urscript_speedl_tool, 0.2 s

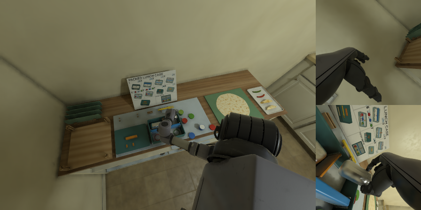R 126 813 383, 60 76 25, -19 -17 97, 25, tips 15 18 124, 23 72 125, 5 45 63, -12 43 56, -28 40 51. L -310 656 -175, -60 80 -3, 76 56 -32, 96, tips 15 12 123, 26 -105 124, 5 -106 125, -16 -106 122, -40 -102 103. Base. Camera 953, 0 86 51, 100 0 0

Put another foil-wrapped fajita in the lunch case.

speedl(in_tool([0.030, -0.010, 0.042, 0.00, 0.00, 0.00]), a=5) # right
rq_move(228) # right
set_thumb([0.000, 0.000, 0.000]) # right
set_index([0.000, 0.000, 0.000]) # right
set_middle([0.000, 0.000, 0.000]) # right
set_ring([0.000, 0.000, 0.000]) # right
set_little([0.000, 0.000, 0.000]) # right
speedl(in_tool([0.000, 0.000, 0.000, 0.00, 0.00, 0.00]), a=5) # left
rq_move(0) # left
set_thumb([0.000, 0.000, 0.000]) # left
set_index([0.000, 0.000, 0.000]) # left
set_middle([0.000, 0.000, 0.000]) # left
set_ring([0.000, 0.000, 0.000]) # left
set_little([0.000, 0.000, 0.000]) # left
set_base([0.000, 0.000, 0.00])
